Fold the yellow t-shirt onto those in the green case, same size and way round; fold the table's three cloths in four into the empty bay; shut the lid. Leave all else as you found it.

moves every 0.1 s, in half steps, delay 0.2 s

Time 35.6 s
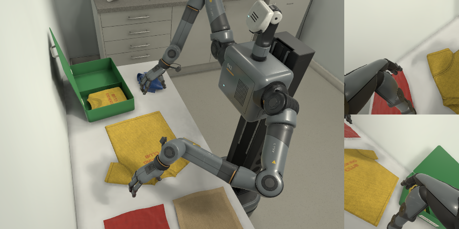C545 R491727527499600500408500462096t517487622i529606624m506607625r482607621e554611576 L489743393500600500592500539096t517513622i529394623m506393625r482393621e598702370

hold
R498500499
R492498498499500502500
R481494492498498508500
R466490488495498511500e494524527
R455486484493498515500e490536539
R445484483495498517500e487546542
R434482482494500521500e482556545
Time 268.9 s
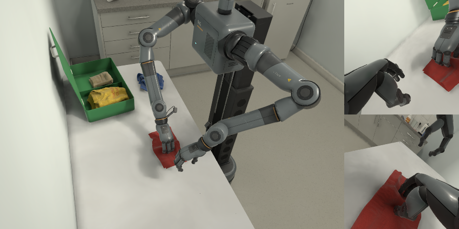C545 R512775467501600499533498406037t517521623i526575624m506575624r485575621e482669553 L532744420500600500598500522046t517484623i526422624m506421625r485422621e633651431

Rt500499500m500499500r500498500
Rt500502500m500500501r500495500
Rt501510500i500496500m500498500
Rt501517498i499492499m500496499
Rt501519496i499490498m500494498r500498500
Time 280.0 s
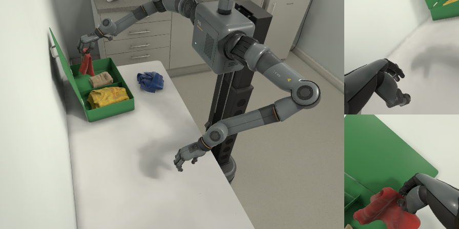C545 R384722599467593484416463460000t517542621i525558624m506559624r487555621e498659645 L532745420500600500598500522046t517484623i526422624m506421625r485422621e633651431

hold
hold
hold
hold
hold
hold
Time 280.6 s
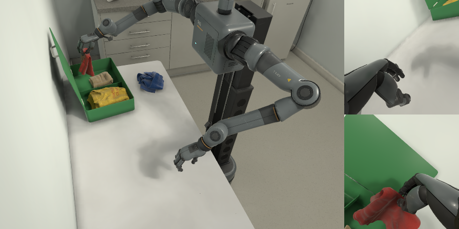C545 R383722598466593484416462460000t517542621i525558624m506559624r487555621e498659645 L532744420500600500598500522046t517484623i526422624m506421625r485422621e633651431

R496504499
R492510500
R486516498
R480518496499500502500
R478524497499500504500
R480530498499500504500
R482532499499500504500
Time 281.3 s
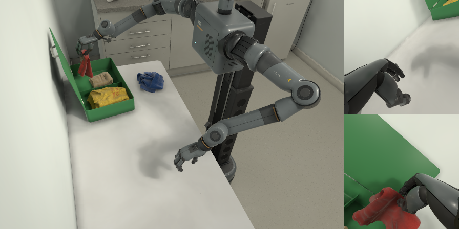C545 R381725598465592484417462460000t517542621i525558624m506559624r487555621e496663642 L532744420500600500598500522046t517484623i526422624m506421625r485422621e633651431

R484530499
R489532501499500504500
R492530500
R498536499499502502500
R498534499
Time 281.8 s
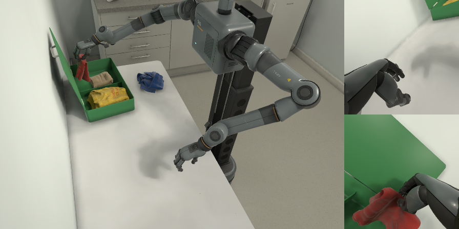C545 R376733598463591482418459460000t517542621i525558624m506559624r487555621e495674635 L532744420500600500598500522046t517484623i526422624m506421625r485422621e633651431

R500538500e504538472
R502534501e504534472
R506532502e504524480
R507524504e505516489
R517520505e515514505
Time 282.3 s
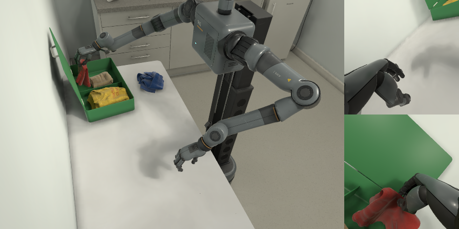C545 R376743598462591482418458461000t517542621i525558624m506559624r487555621e495684628 L532744420500600500598500522046t517484623i526422624m506421625r485422621e633651431

R527514506e524510518
R535510509e532508524
R539512510e534508525
R539514510e534508525
R535514509e529506521
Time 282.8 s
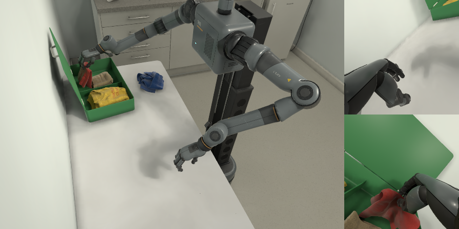C545 R381748599462591483418458461000t517542621i525558624m506559624r487555621e500687630 L532744420500600500598500522046t517484623i526422624m506421625r485422621e633651431

R533514508501500498500
R532516506501500496500
R529516507501500496500
R529516507501498496500
R527516506501498496500
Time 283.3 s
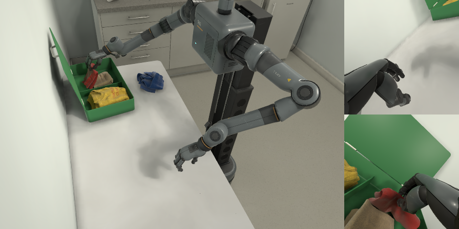C545 R390752601463591483417459461000t517542621i525558624m506559624r487555621e508688636 L532744420500600500598500522046t517484623i526422624m506421625r485422621e633651431

R524514505501500496500
R517510505
R510506503
R506504502
hold
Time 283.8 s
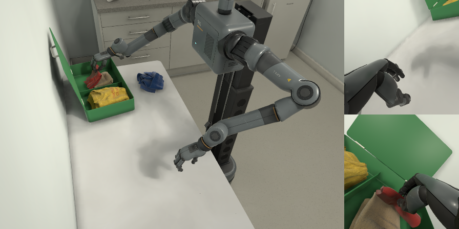C545 R397756603466593484416462460000t517542621i525558624m506559624r487555621e512688639 L532744420500600500598500522046t517484623i526422624m506421625r485422621e633651431

hold
hold
R502504501501500498500
R506508502502500494500
R508510502504500493500
R510514501504500493500
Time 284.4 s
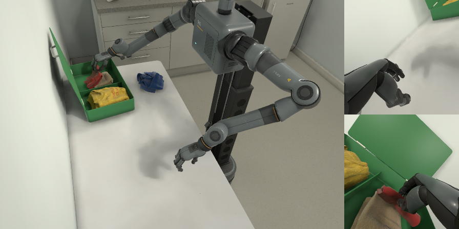C545 R398757603466593484416463460000t517542621i525558624m506559624r487555621e513688639 L532744420500600500598500522046t517484623i526422624m506421625r485422621e633651431

R515518500505500491500
R516518503506500487500
R516516503506500487500
R515514505506500487500
R514514502507500485500
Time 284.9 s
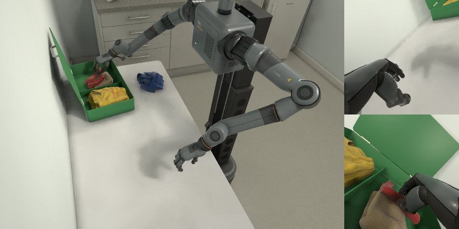C545 R401761604474596488413472459000t517542621i525558624m506559624r487555621e510683641 L532744420500600500598500522046t517484623i526422624m506421625r485422621e633651431

R513512504507500483500
R513510504508500481500
R513510504508500481500
R511508504507498483500
R511506504507498485500
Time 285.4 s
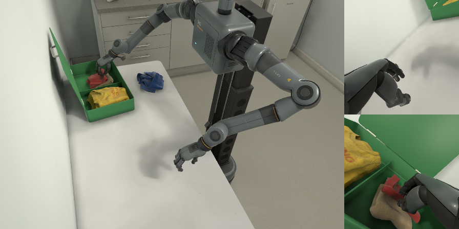C545 R406764605488599494410486458000t517542621i525558624m506559624r487555621e502672643 L532744420500600500598500522046t517484623i526422624m506421625r485422621e633651431

R507502504505500489500
R505500504505500491500
hold
hold
hold
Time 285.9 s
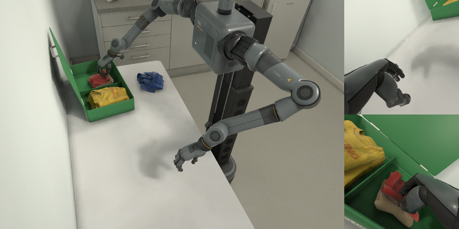C545 R408766606499600500410499457000t517542622i525558624m506559624r487555621e495663641 L532744420500600500598500522046t517484623i526422624m506421625r485422621e633651431

hold
R500500500
hold
R500500500501500498500
R502500501501500496500t502511496
R501498502503502497500t501507498i500494499m500497499r500501500
R500498500503502497500t500497500i500499500m500501500r500505500
R500498500502500494500t500489502i500505501m500504501r499508500
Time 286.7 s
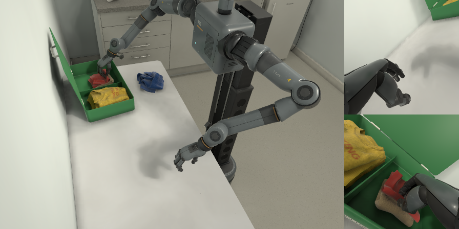C545 R409766606501600501410501457000t517542622i525558624m506559624r487555621e494662640 L532744420500600500598500522046t517484623i526422624m506421625r485422621e633651431

R500500500502500494500t500491502i500504501m500502501r500505500
R500498500501500496500t500489501i501508500m500506500r499507500
R501498498501500496500t500496500i500502500m500502500r500502500
R500496500501500496500t500493500i501506500m500506500r499506500
Rt500498500i500502500m500502500r500502500
